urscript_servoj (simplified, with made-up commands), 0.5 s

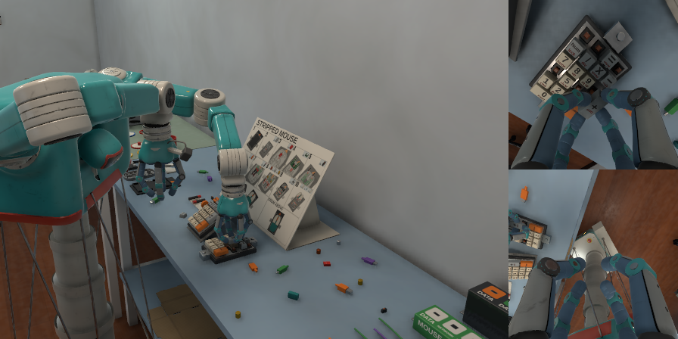R joints 105 66 -83 129 -71 81 69, 336 -185 262, 1 -1 -100, -97 -24 0, 29, tips 0 -21 123, 22 0 123, 0 21 123, -21 0 123. L joints 85 15 -86 70 -93 75 110, 469 -14 61, 1 -1 -100, 80 60 0, 31, tips 0 22 123, 13 0 123, 0 -23 123, -13 0 123. Torso joints 438. Base. Camera 660 -1132 702, -11 92 -37, 99 12 1
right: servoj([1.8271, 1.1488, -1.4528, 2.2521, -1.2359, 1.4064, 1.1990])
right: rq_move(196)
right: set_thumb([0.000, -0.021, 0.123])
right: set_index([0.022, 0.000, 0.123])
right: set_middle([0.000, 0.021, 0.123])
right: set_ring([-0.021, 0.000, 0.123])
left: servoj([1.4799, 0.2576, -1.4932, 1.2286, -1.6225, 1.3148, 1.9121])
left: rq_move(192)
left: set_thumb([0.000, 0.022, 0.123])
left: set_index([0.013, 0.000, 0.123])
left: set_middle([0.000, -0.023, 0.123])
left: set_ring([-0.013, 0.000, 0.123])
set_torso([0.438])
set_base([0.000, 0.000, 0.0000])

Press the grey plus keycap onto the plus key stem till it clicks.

right: set_index([0.021, 0.000, 0.123])
right: set_middle([0.000, 0.022, 0.123])
left: servoj([1.4559, 0.2451, -1.5083, 1.2091, -1.6389, 1.2925, 1.9041])
left: rq_move(222)
left: set_thumb([0.000, 0.015, 0.120])
left: set_index([0.005, 0.000, 0.119])
left: set_middle([0.000, -0.014, 0.119])
left: set_ring([-0.005, 0.000, 0.119])
set_base([0.000, 0.000, 0.0001])
